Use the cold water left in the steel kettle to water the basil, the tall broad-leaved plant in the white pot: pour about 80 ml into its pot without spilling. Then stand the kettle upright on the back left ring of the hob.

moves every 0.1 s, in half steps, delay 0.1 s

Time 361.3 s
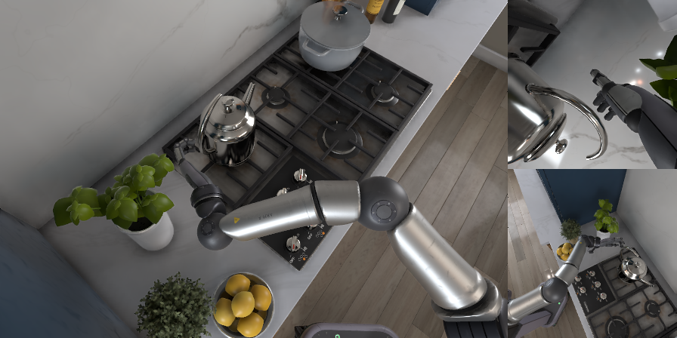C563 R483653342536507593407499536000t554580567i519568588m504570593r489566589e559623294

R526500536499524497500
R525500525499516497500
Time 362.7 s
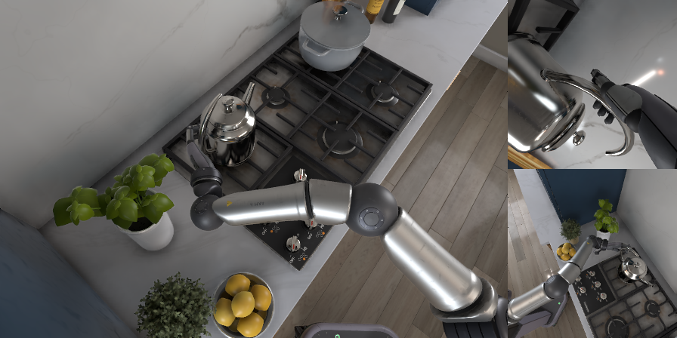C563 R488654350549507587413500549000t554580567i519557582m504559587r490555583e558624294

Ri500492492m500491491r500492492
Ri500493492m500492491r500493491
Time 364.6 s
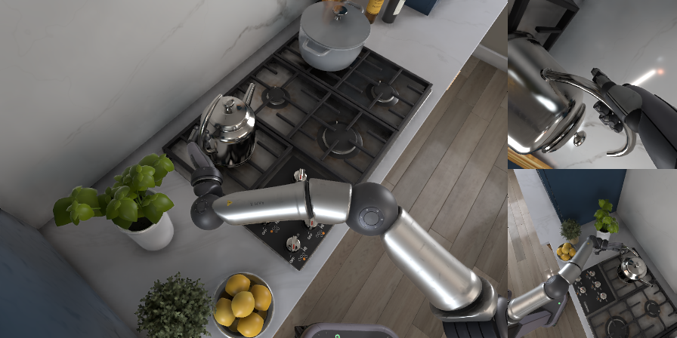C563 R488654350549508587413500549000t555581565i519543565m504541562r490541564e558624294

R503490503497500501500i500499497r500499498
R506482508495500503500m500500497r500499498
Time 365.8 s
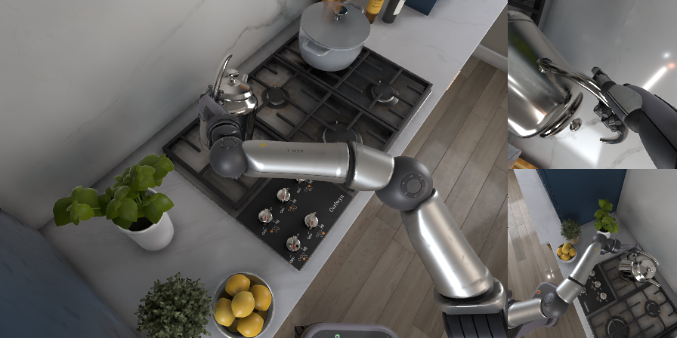C563 R496633360537536586408501539000t556581564i518539560m504539554r490540561e579616307

R536454432494456504500m500500497
R531460426497454503500i500500497e576546543
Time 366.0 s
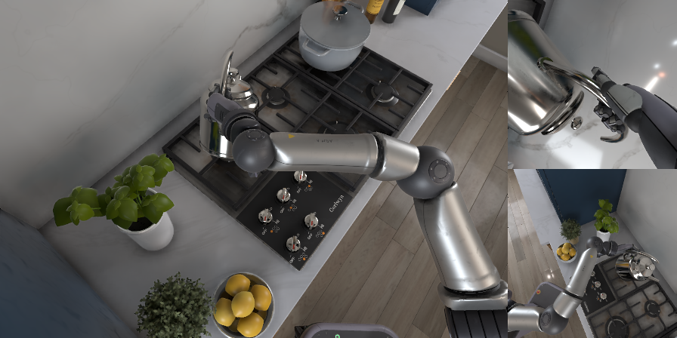C563 R499629355524540588403501526000t556581564i518539559m504539554r490539561e588618311

R531464422499454504500e562566540
R531464420498454506500i500500497m500501497r500500497e550572534
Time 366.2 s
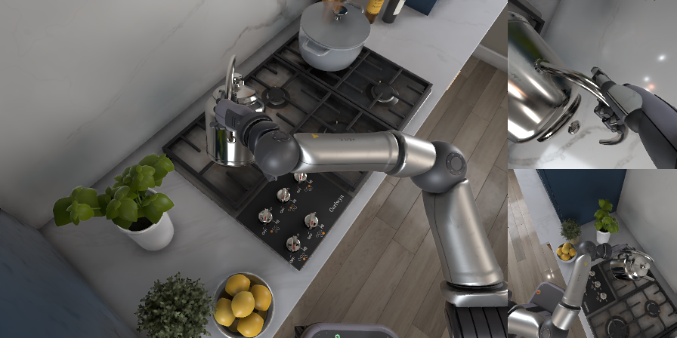C563 R501626349511542590401500512000t556581564i518538558m504539553r490539560e594623315

R531466420499454504500e540570526
R530468417499454504500r500500497e533564520
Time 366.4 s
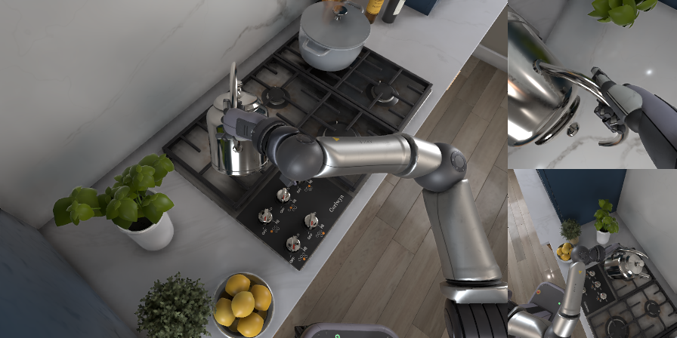C563 R503624343497544590400499497000t556581565i518538557m504540552r490539560e597630317

R531470414499454504500i501500497e527552513
R530472411497454503500e524544510
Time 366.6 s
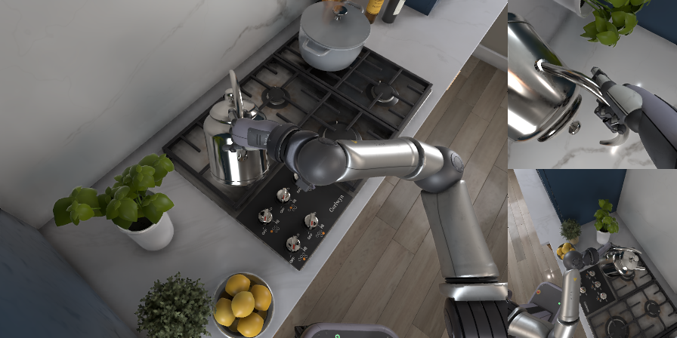C563 R505623336484544588401498483000t556581565i518538556m504540552r490539559e600635319

R529472408497454501500r500500497
R530476407497454501500i500500497m500501498
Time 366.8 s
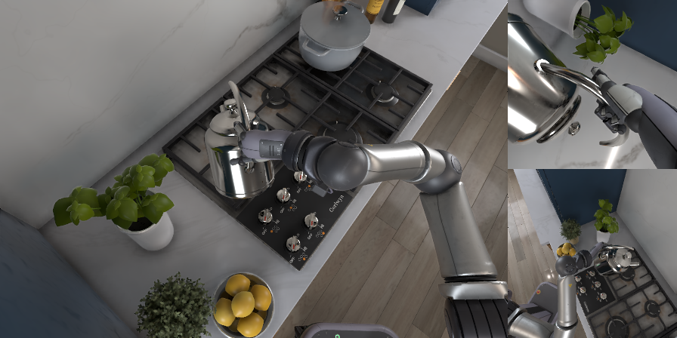C563 R507621328471546584405498469000t556581565i519537555m504540551r490538559e602638319

R528478404499452502500r500500497
R527480401499452504500m500501498
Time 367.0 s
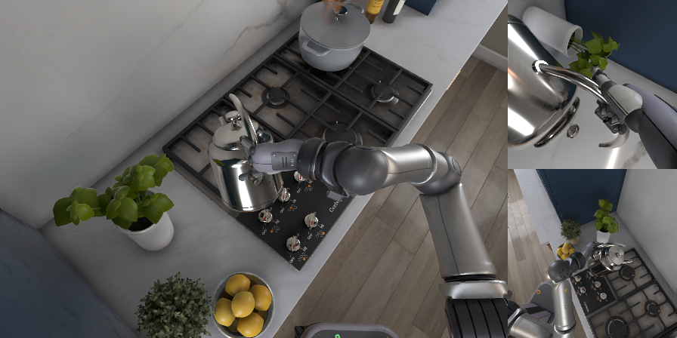C563 R509620320460546579410498456000t556580565i519537554m504540551r490538558e604640320

R525482401497452503500i500500497r500500497
R523484400497452501500m500501498
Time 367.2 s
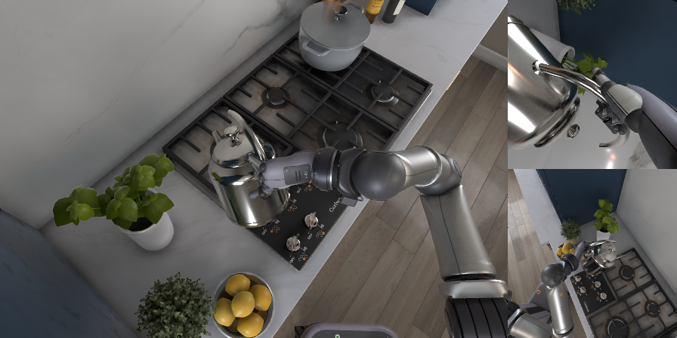C563 R511619312448546572418497443000t556580565i519537553m504539551r490538558e605642320

R521486401497452501500
R518486405497452501500i500500497m500501498r500500497
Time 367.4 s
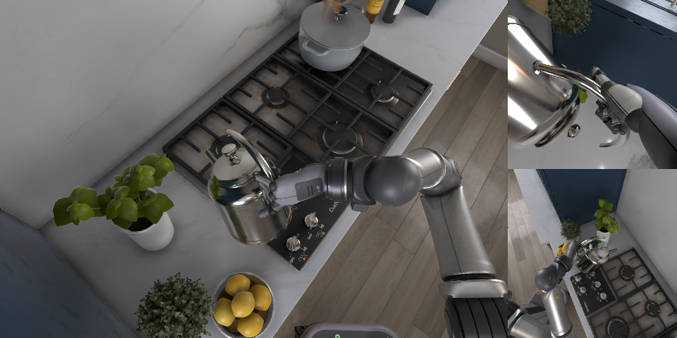C563 R513618303439547563427496432000t556580565i519537552m504539551r490538558e605643320

R514488410497452501500
R510490415497452501500m500501498
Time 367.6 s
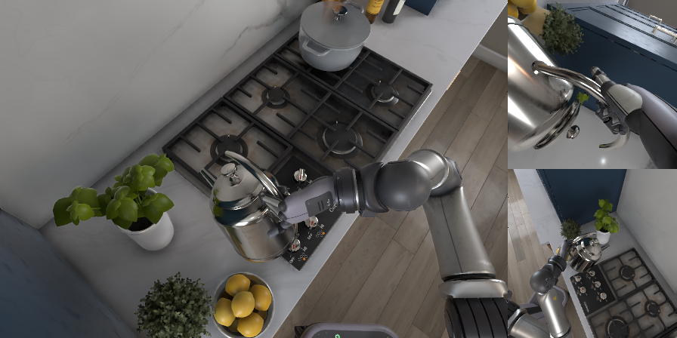C563 R514618295430548553438496422000t557580565i519537552m504539550r490537557e605643320

R502492425497454501500m500501498r500500497
R496494437499456502500
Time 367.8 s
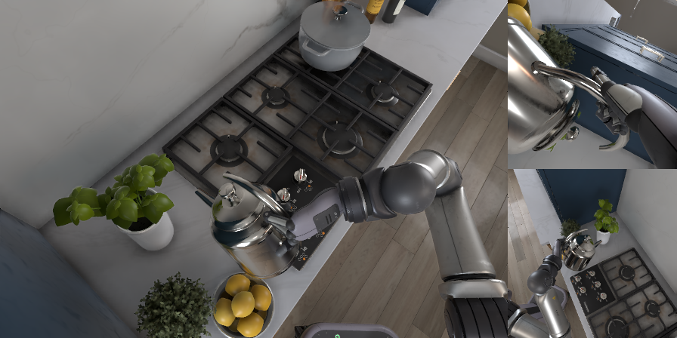C563 R514618288423548542450496414000t557580565i519536551m504539550r490537557e605643320

R491496453499462502500i500501498m500501498
R488496468499470502500r500500497
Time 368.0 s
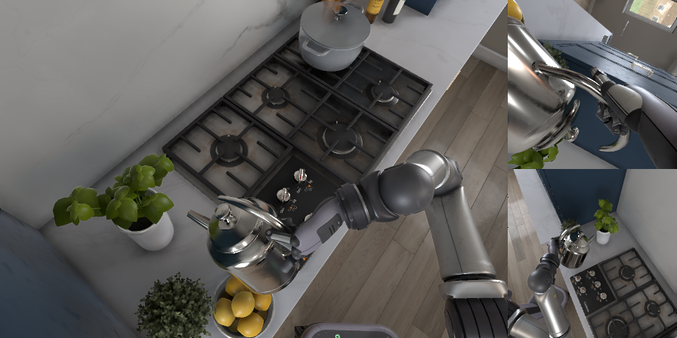C563 R513618282418548532462496408000t557580565i519536551m504539550r490537556e605642320

R490496480499480502500m500501498
R496492488499486502500i500501498
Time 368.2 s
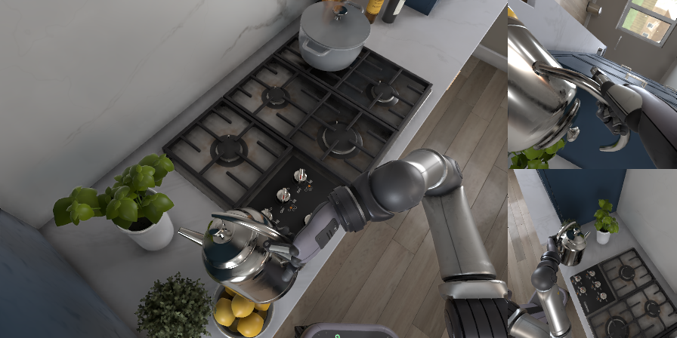C563 R511619280416548524470495405000t557580565i519537551m504539550r490537556e604641320

R501492492
Rm500501498
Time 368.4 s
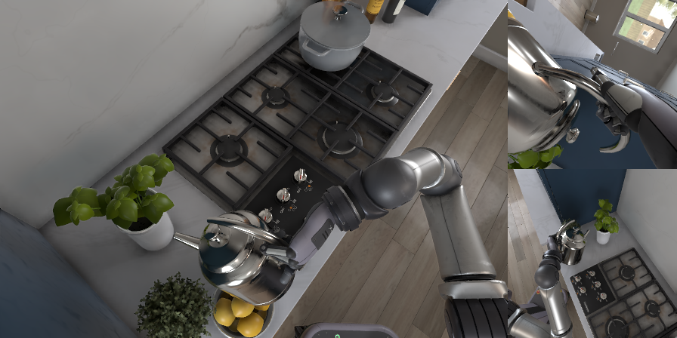C563 R510619279415548521474495404000t557580565i519537551m504539549r490537555e604641320

Ri500501498
hold
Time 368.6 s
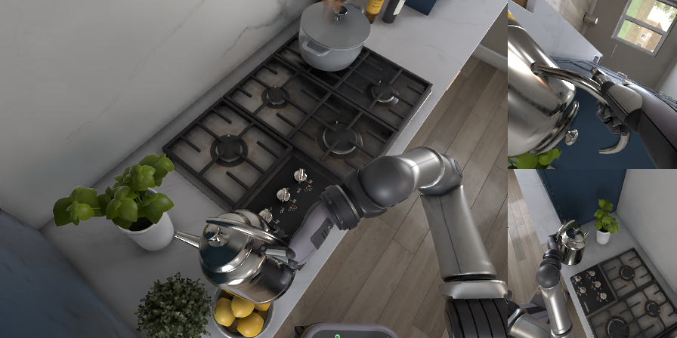C563 R510619279415548520474495404000t557580565i519537550m504538549r490536555e604641320

Rm500501498
Ri500501498r500500497
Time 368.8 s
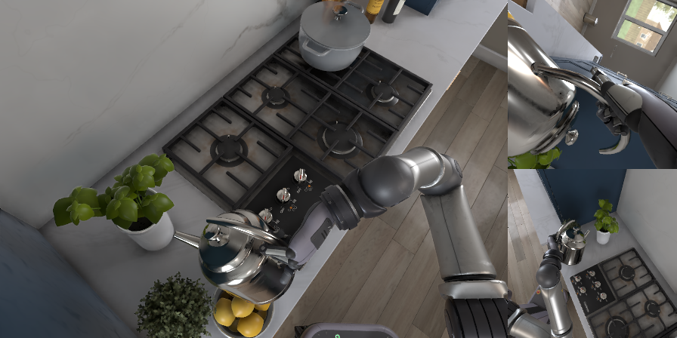C563 R510619279415549520474495404000t557580565i519537550m504538549r490536555e604641320

hold
R506490496
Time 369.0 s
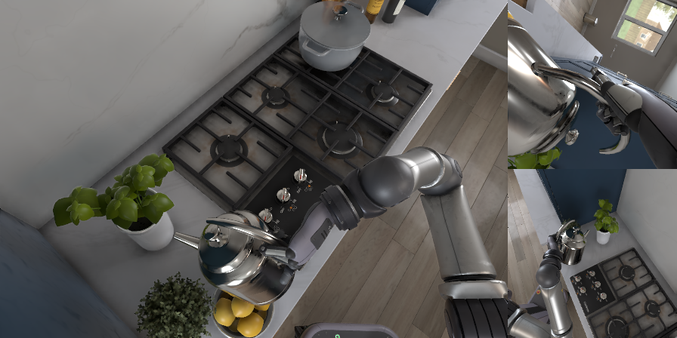C563 R510619279415549520474495404000t557580565i519537550m504538549r490536555e604641320

R508488494m500501498
R509488492i500501498
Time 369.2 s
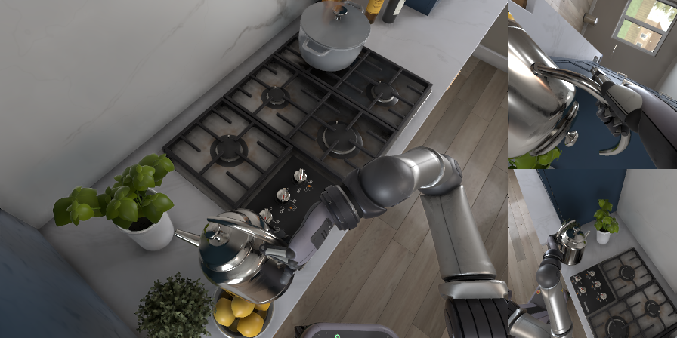C563 R510619279415549520474495404000t557580565i519537550m504538548r490536554e604641320

hold
Rm500501498
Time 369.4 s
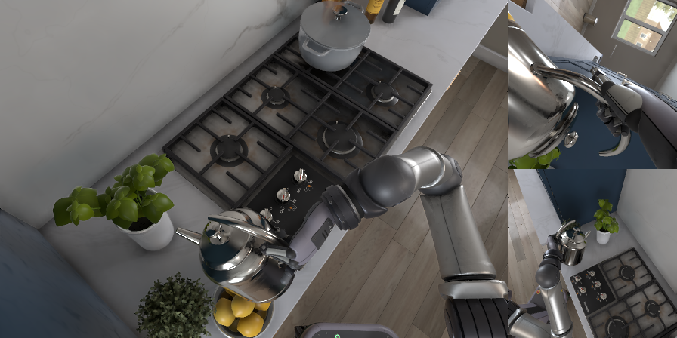C563 R511618278415549520474495404000t557580565i519537550m504538548r490536554e604640320

hold
hold
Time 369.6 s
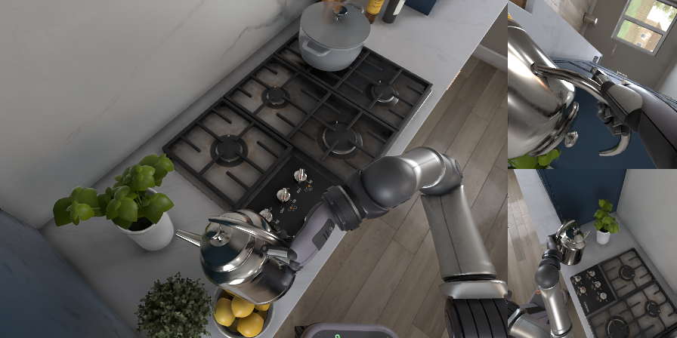C563 R511618278415549520474495404000t557580565i519537550m504538548r490536554e604640320

R501492498
R491494501499502502500
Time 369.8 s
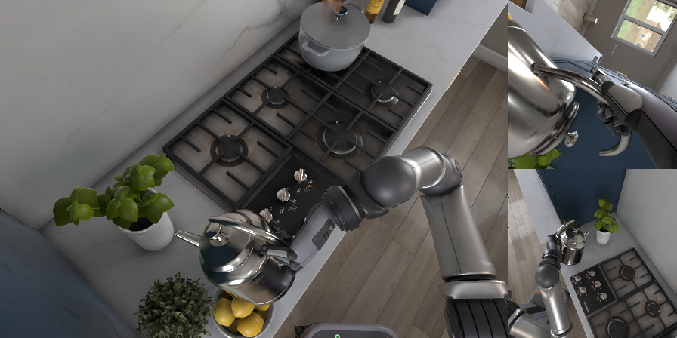C563 R511618278415549520474495404000t557580565i519536550m504538548r490536554e604640320

R477494507500506500500i500501498
R465496511499508497500
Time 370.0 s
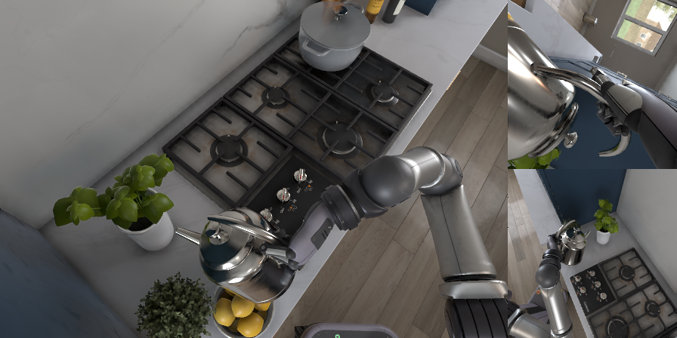C563 R509618279415549521474495404000t557580565i519536550m504538548r490536554e603639320

R454494516499508496500m500501498r500500497
R447494518499508496500
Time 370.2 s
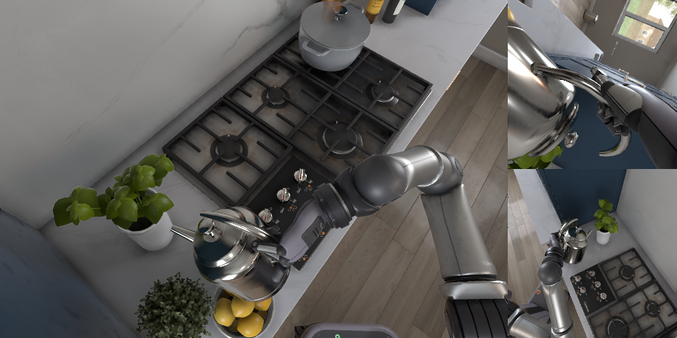C563 R505619280417550523471494404000t557580565i519536549m504538548r490536554e601637319

R447490520499506496500
R449488519499502497500m500501498
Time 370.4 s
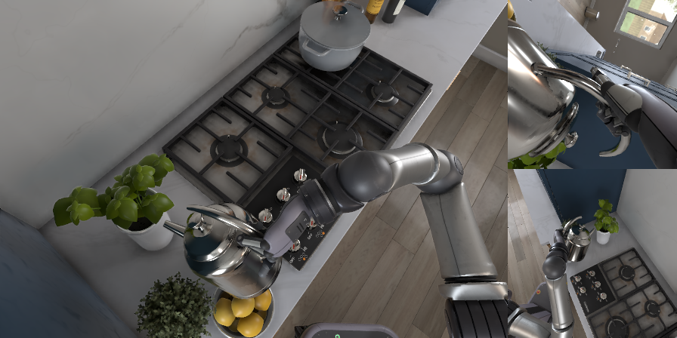C563 R500619283418552524469495405000t557580565i519536549m504538548r490535553e599633318

R458484513499500496500e468474489
R468484508497500495500m500501498e470480490
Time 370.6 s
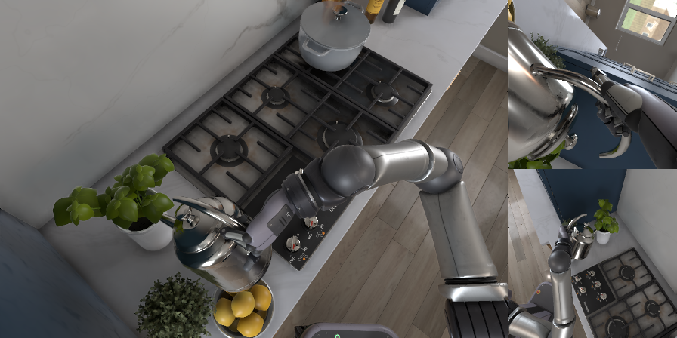C563 R495619285419554524468495405000t557580565i519536549m504538548r490535553e596630317

R482484502497500495500e482482492
R494486500r500500498e489488494
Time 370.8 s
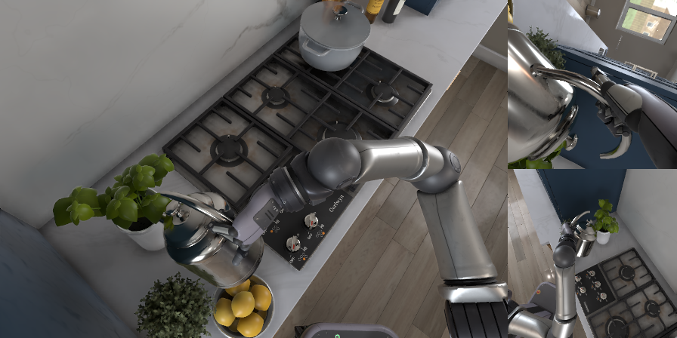C563 R491618286421556524468495405000t557580565i519536549m504538547r490535553e594628316

R503486499
hold
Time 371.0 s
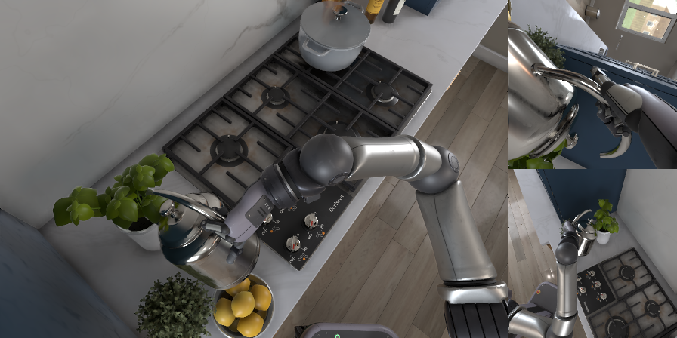C563 R490618286421557523468494405000t557580565i519536549m504538547r490535553e593628316

Rm500501498
Rr500500497
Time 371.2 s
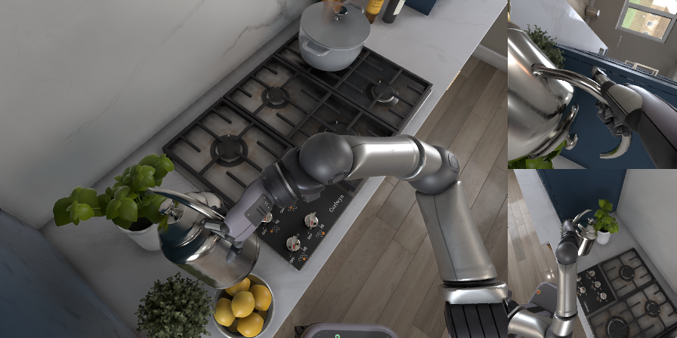C563 R490618286421557523468494405000t557580565i519536549m504538547r490535553e593628316

hold
R508490494500500500500m500501498
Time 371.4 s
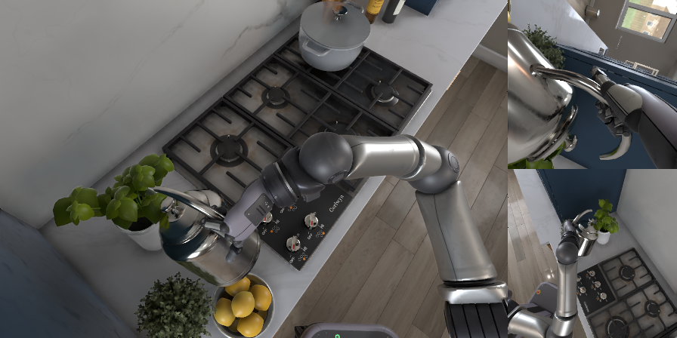C563 R490618286421557523468494405000t557580565i519536549m505538547r490535552e593628316

R506488496501500498500
R503486497499498496500
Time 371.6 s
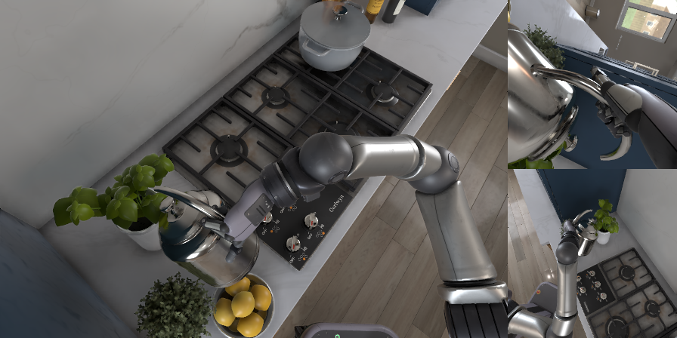C563 R490618286421557523468494405000t557580565i519536549m505538547r490535552e593628316

R501484498498498493500m500501498
R497482497497498490500
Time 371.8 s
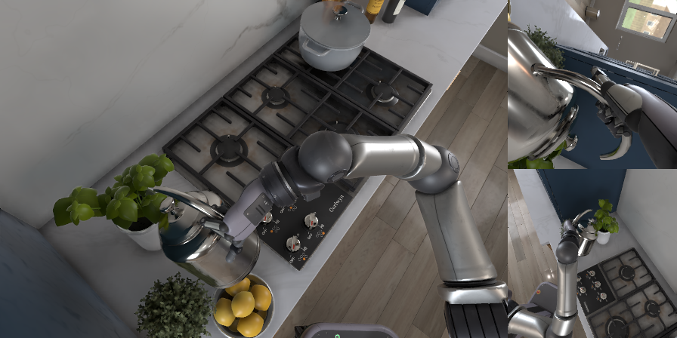C563 R490617287422559523468495405000t557580565i519536549m505537547r490535552e592626315

R494478498496496488500
R492476499494496487500m500501498
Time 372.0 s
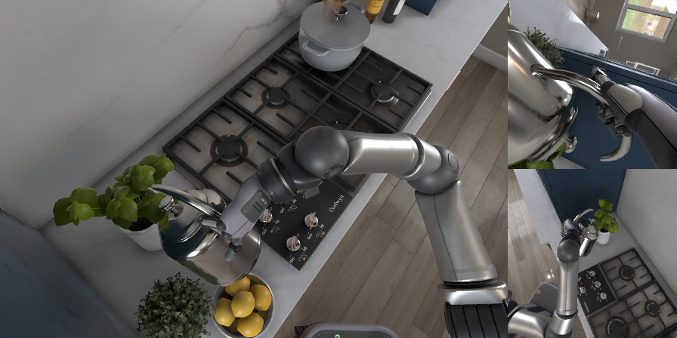C563 R489617287424561521469494405000t557580565i519536549m505537547r490535552e590624314

R492476499494496487500
R492478497496496488500r500500498
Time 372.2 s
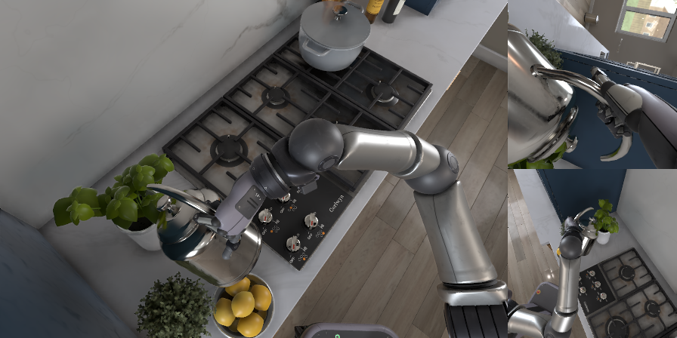C563 R488615287426565519470494405000t557580565i519536549m505537547r490535551e588622313

R495480496498498489500
R499484497497498490500
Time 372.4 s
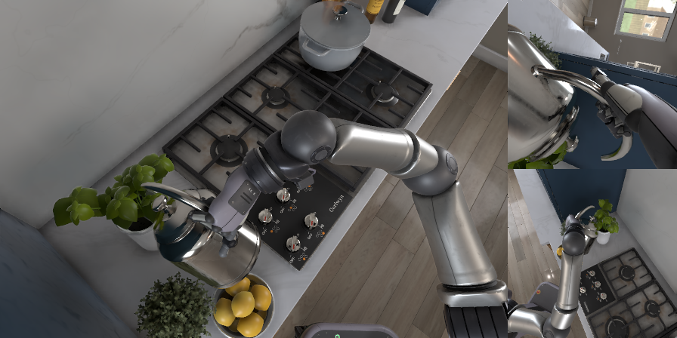C563 R487614287429568517471493405000t557580565i519536549m505537546r490534551e586620311

R501484496r500500498
R503486497499498496500m500501498
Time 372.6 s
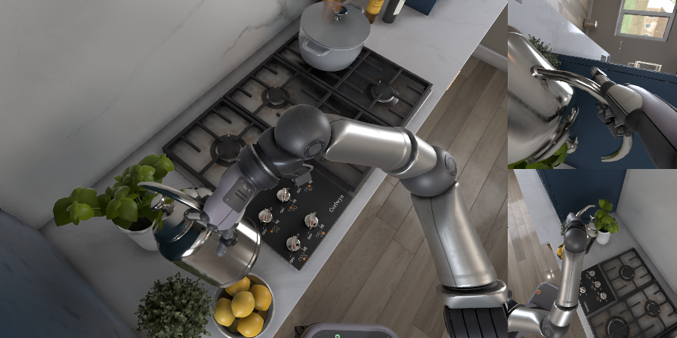C563 R486614287431570516471493404000t557580565i519536549m505537546r490534551e584619310

hold
R506490496r500500498
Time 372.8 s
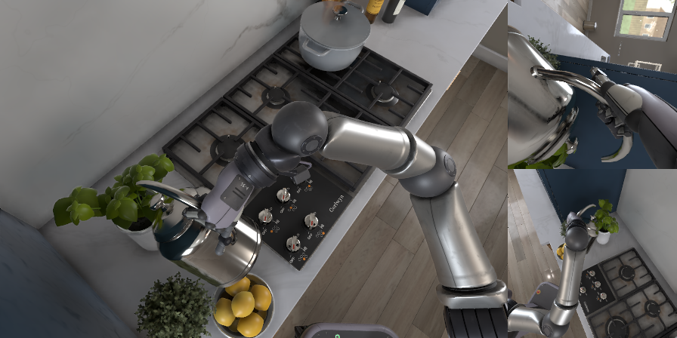C563 R486614287431571515472493404000t557580565i519536549m505537546r490534551e584619310

R506490496500500500500
hold
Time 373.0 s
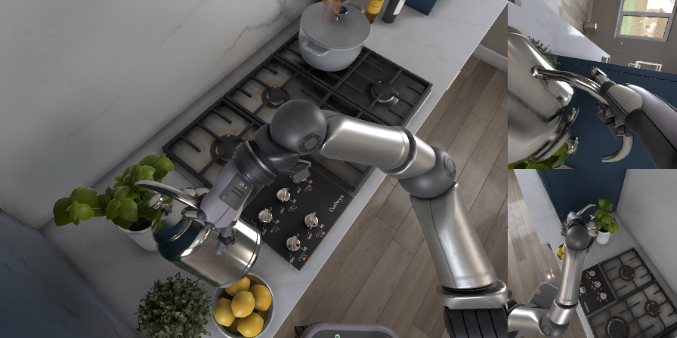C563 R486614287432571515472493404000t557580565i519536549m505537546r490534551e584619310

hold
Rr500500498
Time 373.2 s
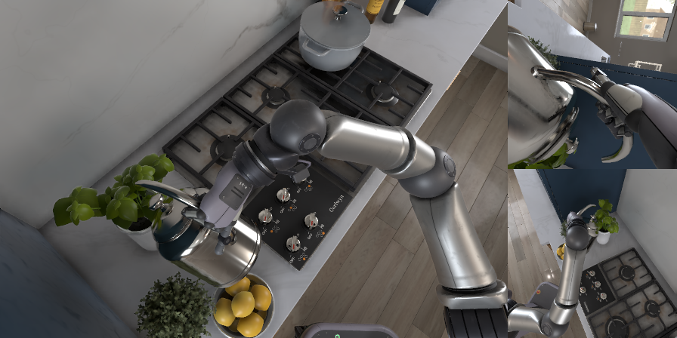C563 R485614287432571515472493404000t557580565i519536549m505537546r490534551e584619310

hold
hold
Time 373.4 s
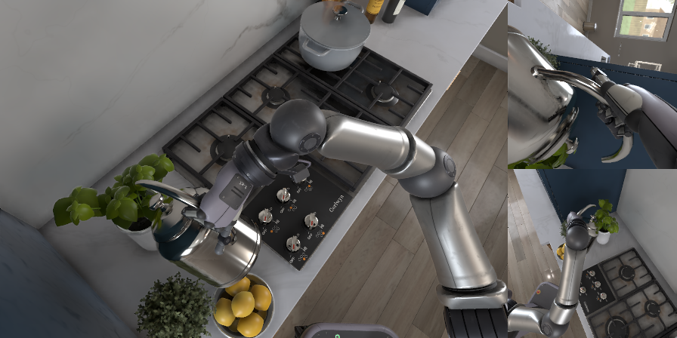C563 R485614287432571515472493404000t557580565i519536549m505537546r490534550e584619310

hold
hold
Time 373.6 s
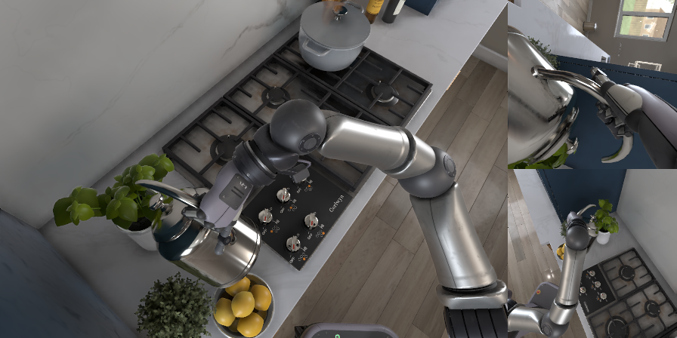C563 R485614287432571515472493404000t557580565i519536549m505537546r490534550e584619310

hold
hold
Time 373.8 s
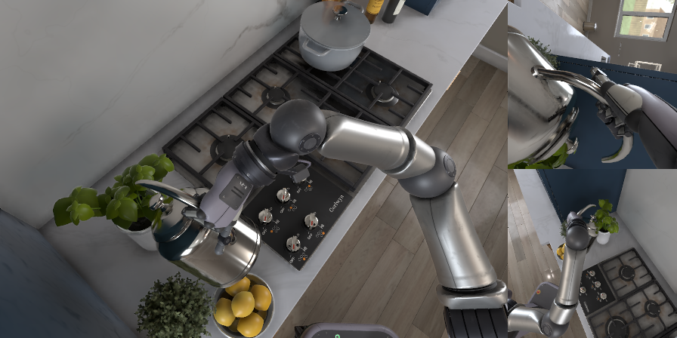C563 R485614287432571515472493404000t557580565i519536549m505537546r490534550e584619310

hold
hold
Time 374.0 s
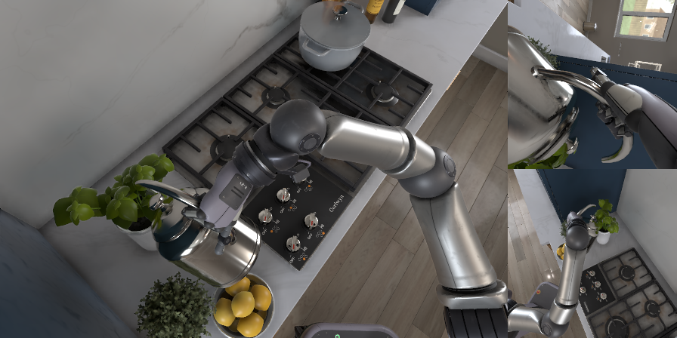C563 R485614287432571515472493404000t557580565i519536549m505537546r490534550e584619310

hold
hold
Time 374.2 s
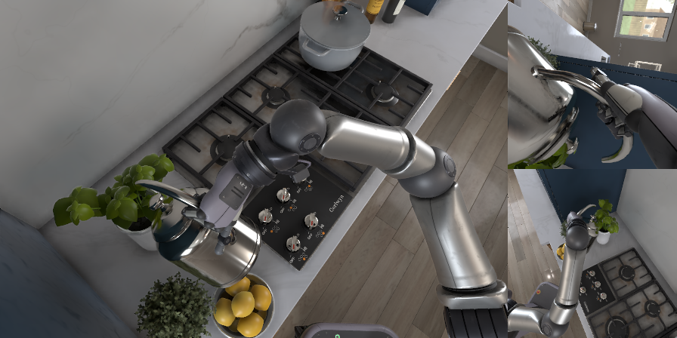C563 R485614287432571515472493404000t557580565i519536549m505537546r490534550e584619310

hold
hold
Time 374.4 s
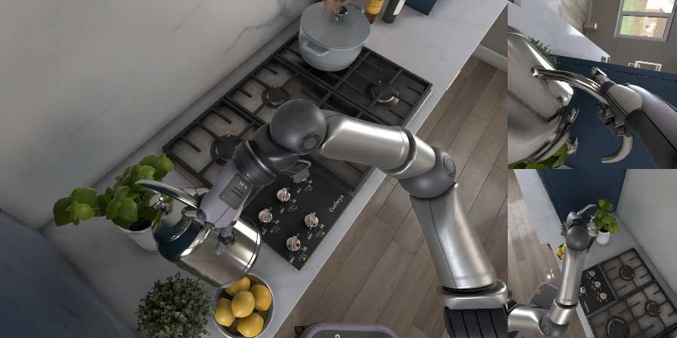C563 R485614287432571515472493404000t557580565i519536549m505537546r490534550e584619310

hold
hold
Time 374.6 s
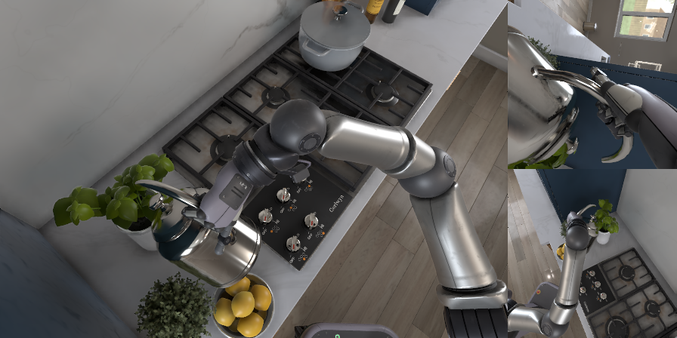C563 R485614287432571515472493404000t557580565i519536549m505537546r490534550e584619310

hold
hold
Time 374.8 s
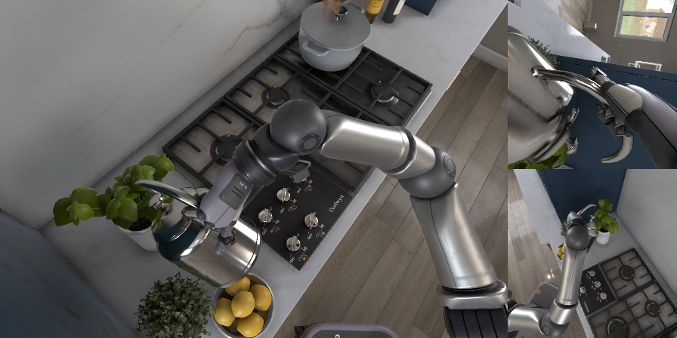C563 R485614287432571515472493404000t557580565i519536549m505537546r490534550e584619310

hold
hold
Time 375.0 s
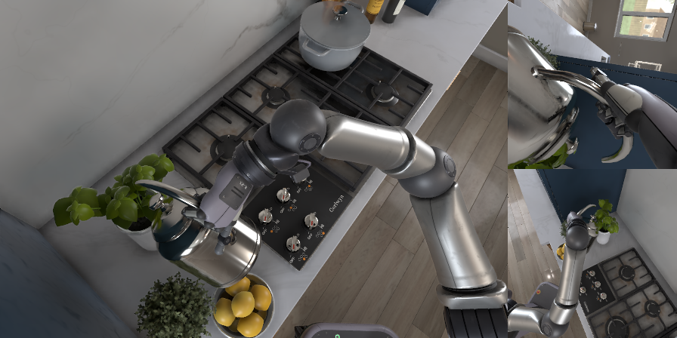C563 R485614287432571515472493404000t557580565i519536549m505537546r490534550e584619310

hold
hold
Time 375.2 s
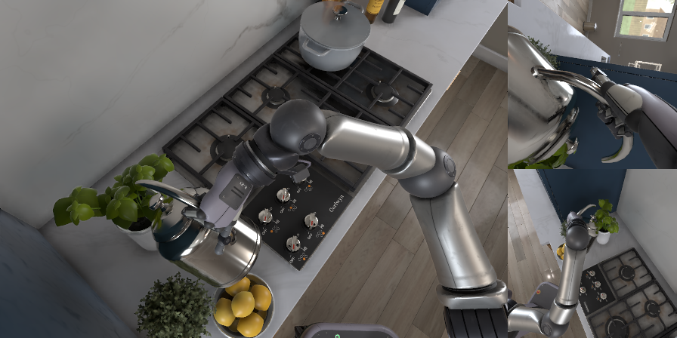C563 R485614287432571515472493404000t557580565i519536549m505537546r490534550e584619310

hold
hold
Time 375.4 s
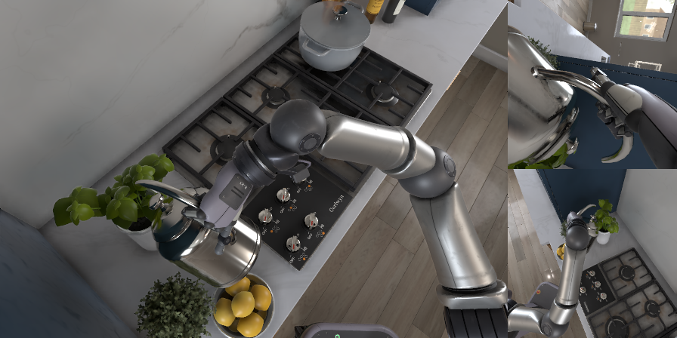C563 R486614287432571515472493404000t557580565i519536549m505537546r490534550e584619310

hold
hold
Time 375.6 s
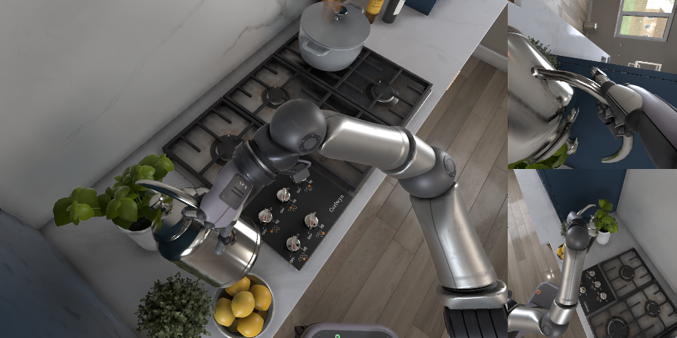C563 R486614287432571515472493404000t557580565i519536549m505537546r490534550e584619310

hold
hold
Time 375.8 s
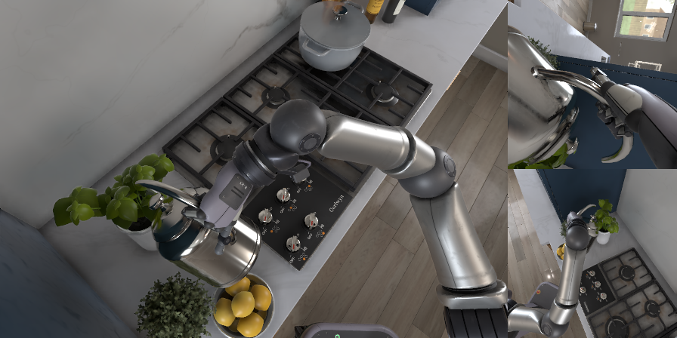C563 R486614287432571515472493404000t557580565i519536549m505537546r490534550e584619310

hold
hold
